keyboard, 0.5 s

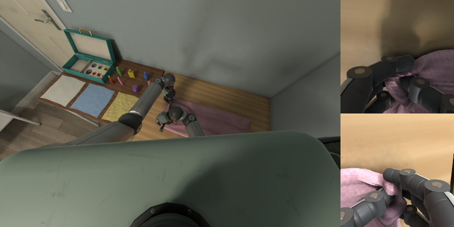R -69 751 274, -43 89 14, -84 -45 29, 1, tips 0 -11 142, 23 -6 143, 0 7 149, -23 -5 142. L -7 767 456, 0 100 0, 95 0 -31, 1, tips 0 12 143, 23 9 142, 0 -7 147, -23 3 145. Base. Head -4 66. Camera 787, 0 91 41, 100 0 0

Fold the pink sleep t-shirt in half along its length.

R> d8 r15 s3 i3 l1 L> d5 r18 s1 i4 l1 x1 middle 0 1 -1
